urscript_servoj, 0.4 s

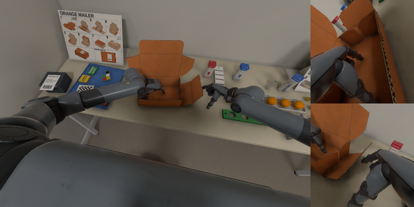R joints 34 69 -66 106 65 -19 35, 546 -177 72, -10 42 -90, 94 33 6, 71, tips 17 -13 122, 29 105 124, 6 44 75, -13 40 66. L joints 28 46 -55 97 52 -39 -9, 550 108 15, 6 1 -100, -56 83 -3, 72, tips 17 15 121, 29 -103 124, 6 -44 75, -13 -40 67. Torso joints 734. Base. Camera 110 12 672, 49 10 -87, 21 -98 0
servoj([0.5960, 1.1989, -1.1497, 1.8494, 1.1373, -0.3253, 0.6152]) # right
rq_move(67) # right
set_thumb([0.017, -0.013, 0.122]) # right
set_index([0.029, 0.105, 0.124]) # right
set_middle([0.006, 0.044, 0.075]) # right
set_ring([-0.013, 0.040, 0.066]) # right
servoj([0.4910, 0.7976, -0.9639, 1.6951, 0.9124, -0.6845, -0.1500]) # left
rq_move(64) # left
set_thumb([0.017, 0.015, 0.121]) # left
set_index([0.029, -0.103, 0.124]) # left
set_middle([0.006, -0.044, 0.075]) # left
set_ring([-0.013, -0.040, 0.067]) # left
set_torso([0.734])
set_base([0.000, 0.000, 0.0000])

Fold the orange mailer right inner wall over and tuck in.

servoj([0.3632, 0.9873, -0.9401, 1.8829, 0.5156, -0.4549, 0.9219]) # right
set_index([0.029, 0.106, 0.124]) # right
set_middle([0.006, 0.043, 0.075]) # right
servoj([0.4874, 0.7822, -0.9790, 1.6551, 0.9195, -0.6668, -0.1729]) # left
rq_move(102) # left
set_thumb([0.017, 0.008, 0.123]) # left
set_index([0.027, -0.090, 0.127]) # left
set_torso([0.733])
set_base([0.000, 0.000, 0.0001])
